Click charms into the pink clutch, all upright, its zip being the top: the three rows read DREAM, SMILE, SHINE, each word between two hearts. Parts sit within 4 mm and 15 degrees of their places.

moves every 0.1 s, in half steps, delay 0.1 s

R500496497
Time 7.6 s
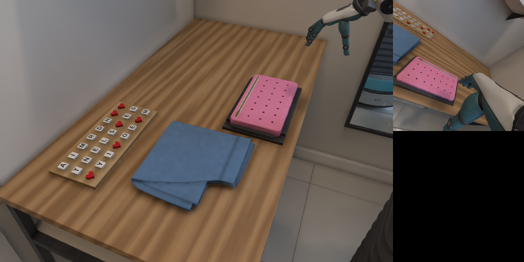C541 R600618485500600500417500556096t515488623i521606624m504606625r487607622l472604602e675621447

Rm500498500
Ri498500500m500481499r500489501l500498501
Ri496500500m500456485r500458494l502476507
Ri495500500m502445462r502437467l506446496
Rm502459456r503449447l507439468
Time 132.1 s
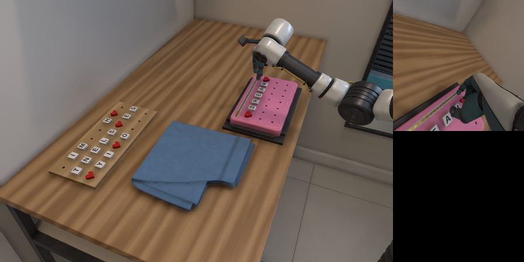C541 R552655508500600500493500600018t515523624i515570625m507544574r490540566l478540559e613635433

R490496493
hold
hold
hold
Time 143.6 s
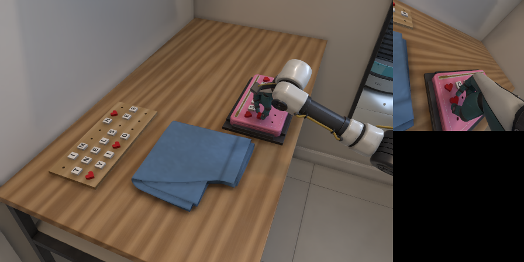C541 R550663459500600501465499594009t515530624i515564625m507545563r490542556l478542551e621641390

R502504497
R500504497
hold
hold
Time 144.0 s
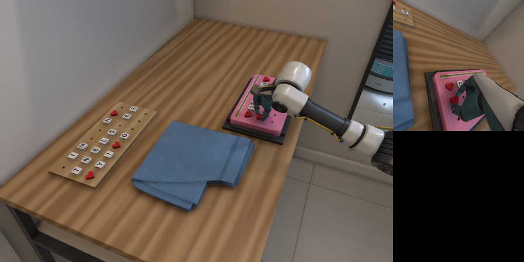C541 R550665459500600501465499594009t515530624i515564625m507545563r490542556l478542551e621642389

hold
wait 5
Rt500503499i500496499
Rt501500500i500499500
Rt500498500i500502500
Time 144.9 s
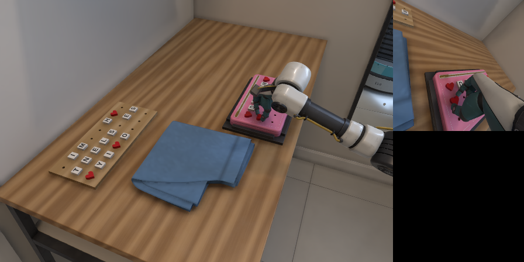C541 R550665459500600501465499594010t515530624i515564625m507545563r490542556l478542551e621642389

Rt500497500i500504500
Rt500497500
Rt500497500i500502500m500500501r500500501l500500501
Ri500501500m500499505r500499504l500499504
Rt500498500i500501500m500498507l500499503
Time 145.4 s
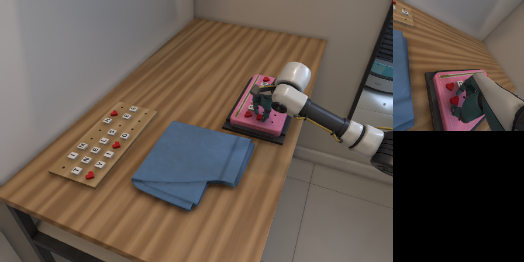C541 R550665459500600501465499594016t515526624i515568625m507545564r490542557l478542551e621642389

R501488498m500499507r500499507l501498505
R501476498i500501501m500500503l500500503
R505470489m499500502r500500505l500500503
R513476475m499500502r500500502l500500502
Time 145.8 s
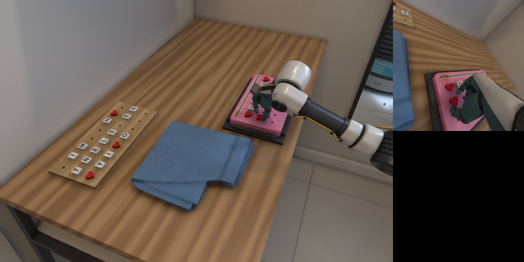C541 R550663459500600501465499594017t515524624i515570625m507543571r490540564l478540557e621641390

R519488467499500502500
R518496469m500500502
R513502475m500500502l501500501
Rm500501502
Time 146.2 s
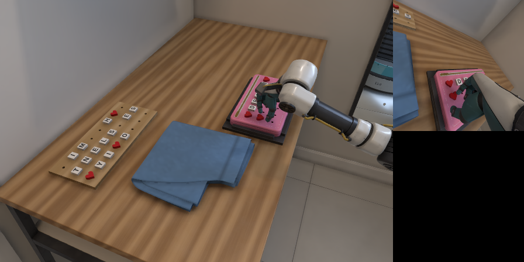C541 R553661454499600501465499594017t515524624i515570626m506543573r490540566l478540558e628642392

hold
Rl500499501
hold
R502498497
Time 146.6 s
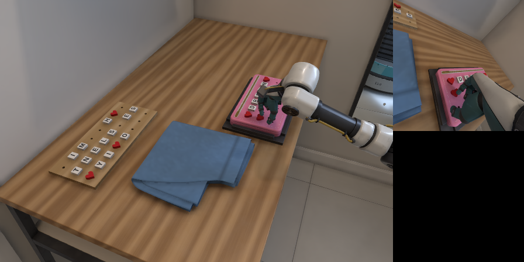C541 R553662453499600501465499594017t515524624i515570626m506544574r490540566l478539560e629642392

R504510498
R504524498
R501532498
R502538497
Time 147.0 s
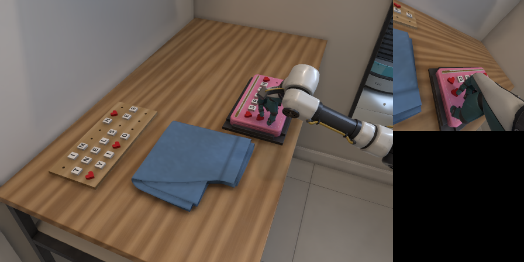C541 R553663453498600503465497593017t515524624i515569625m506544574r490540566l478539560e630643391

R502540497497500498500i499501500
Ri500502500
hold
Ri500503501
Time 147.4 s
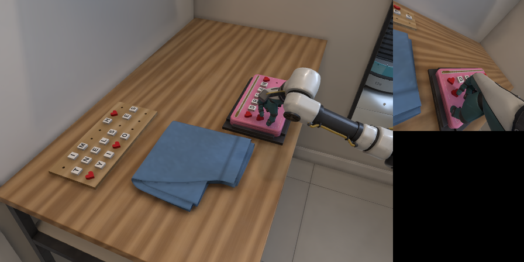C541 R553664453497600505465495593017t515524624i515568624m506544574r490540566l478539560e630644391

hold
R502516494i499504503
R502484494
R498462496494498495500i499504502
R490450497497492498500
